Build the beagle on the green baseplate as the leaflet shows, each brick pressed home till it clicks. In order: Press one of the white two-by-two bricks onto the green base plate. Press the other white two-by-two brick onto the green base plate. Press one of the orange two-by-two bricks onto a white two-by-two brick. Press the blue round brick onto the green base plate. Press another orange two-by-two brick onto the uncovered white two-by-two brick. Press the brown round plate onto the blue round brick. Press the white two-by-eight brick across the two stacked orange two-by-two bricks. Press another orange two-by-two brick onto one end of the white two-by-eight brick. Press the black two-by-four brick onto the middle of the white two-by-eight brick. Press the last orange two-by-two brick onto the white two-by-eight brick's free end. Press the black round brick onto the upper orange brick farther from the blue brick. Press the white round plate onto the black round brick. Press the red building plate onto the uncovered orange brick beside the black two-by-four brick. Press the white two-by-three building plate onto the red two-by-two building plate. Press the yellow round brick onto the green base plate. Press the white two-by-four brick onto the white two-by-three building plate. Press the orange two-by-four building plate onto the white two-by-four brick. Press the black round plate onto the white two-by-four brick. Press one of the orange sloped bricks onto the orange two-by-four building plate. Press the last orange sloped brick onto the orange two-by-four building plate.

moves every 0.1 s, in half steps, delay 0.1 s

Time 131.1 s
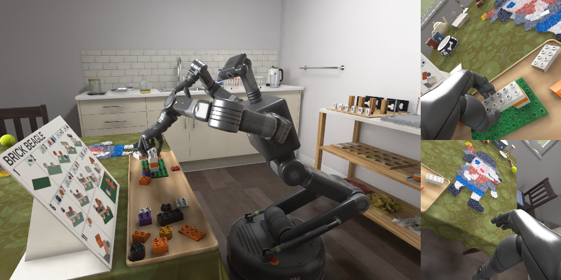C515 R460547609500600500401500486096t515488623i521606624m504606625r487607622l472604602e504533680 L439582505500600501596500528025t515475624i524435625m506435623r490457556l478458551e511533448

L504498500t500501500i500499500
L506496502t500501500i500498500m500498500
L506474502t500501500i500498500m500498500e502486504
L503454495t500505500i500494500m500494501r500501501l500501501e508480503
L502446471500512500500t501507500i500491500m500491501r500500503e527484484
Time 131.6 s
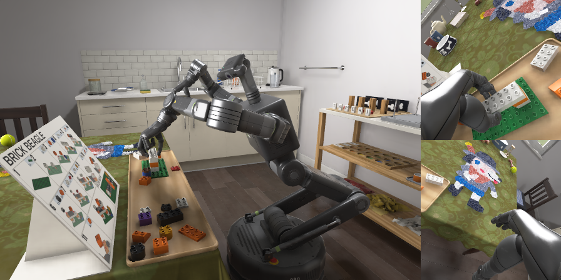C515 R459546609500600500401500486096t515488623i521606624m504606625r487607622l472604602e504533681 L440580505502600500596498528031t514478624i524432625m506432624r490457556l478458551e512532448

L503458440500524500500t501505500m500493501r500501504l501502505
L502474423502530501500r500501503l500501503
L503490414501534503500m500499500r500503504l500501503
L504504412499536502500m500499500r500502504l500501505
L503510414500536500500t500499500l501501504
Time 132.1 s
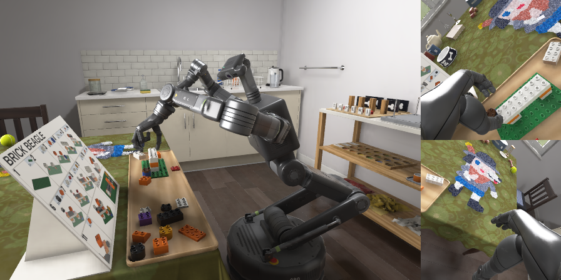C515 R459546609500600500401500486096t515488623i521606624m504606625r487607622l472604602e504533681 L440571490501600500600499507045t515484624i524423625m506424625r490459561l478460555e523534439

L504524417500536500500r500500502l501500503e548534467
L504536419499534502500r500500502
L504546438499526502500l500500501
L502554461500516500500
L500546481500508500500
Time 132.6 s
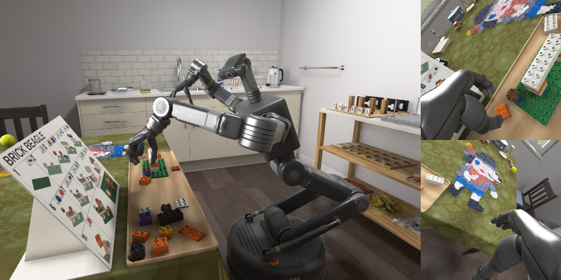C515 R460546609500600500401500486096t515488623i521606624m504606625r487607622l472604602e505532681 L441579469500600500597500478045t515483624i524423625m506423625r490460565l479461559e534544431

L502532494
L502516501
hold
hold
hold
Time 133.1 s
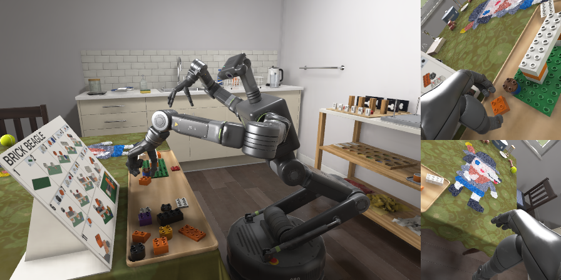C515 R460546609500600500401500486096t515488623i521606624m504606625r487607622l472604602e505532681 L441586467500600500597500474045t515483624i524423625m506423625r490460565l478461560e536547430

L502512501
L504524500
L504526500
L502518501
hold
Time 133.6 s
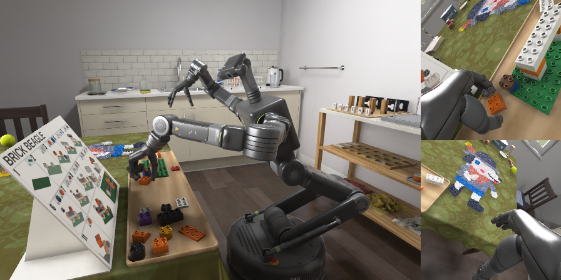C515 R459546609500600500401500486096t515488623i521606624m504606625r487607622l472604602e505532681 L441591467500600500597500474045t515483624i524423625m506423625r490460565l478461560e536548429

L502502501
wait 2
Lt500495500i500505500m500505500
hold
Li500505500
Lt500497500i500505500m500505500
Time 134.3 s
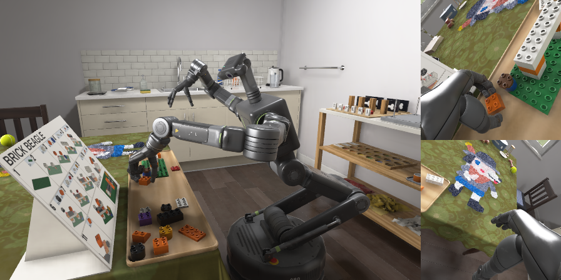C515 R459546609500600500401500486096t515488623i521606624m504606625r487607622l472604602e505532681 L441592467500600500597500474038t515480624i524427625m506427625r490460565l478461560e536549429

Lt500497500i500505500
Li500505500m500504500
Lt500497500i500505500m500505500
Lt500501500i499500500
Lt500499500i499501500m500500499
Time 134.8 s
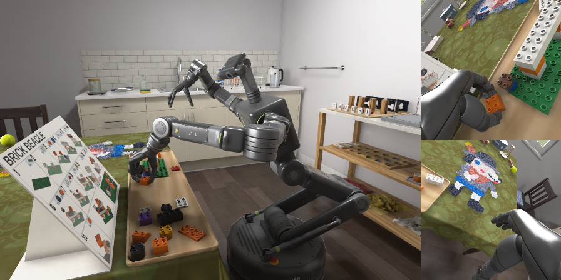C515 R459546609500600500401500486096t515488623i521606624m504606625r487607622l472604602e505532681 L441592467500600500597500474030t515477624i524433626m506432625r490460565l478461560e536549429

Lt500491499i499504499m500502499r500499499l500500499
Lt501482496i499508498m500505498r500500497l501500497
Lt501479494i499510497m500508497
L502486501t502481495m499509497r500500497l501499497
L502466501t502481495i499512497m499511497r500500497l501499497e495482504
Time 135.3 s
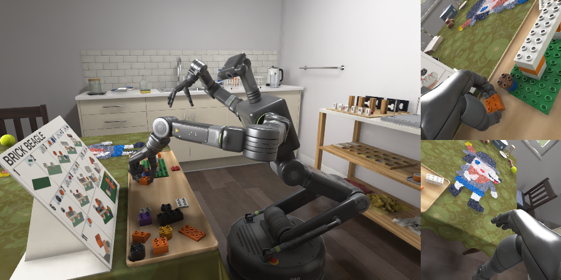C515 R459546609500600500401500486096t515488623i521606624m504606625r487607622l472604602e505532681 L441592467500600500597500474027t515475624i523434625m507433625r490460563l479461557e536549429

L501442510500498500500
L499422523500494500500r500500497l500500498
L498418544500488500500l500500498
L497426564500480500500m500509496r500499497l500500498
L495444582498474499500
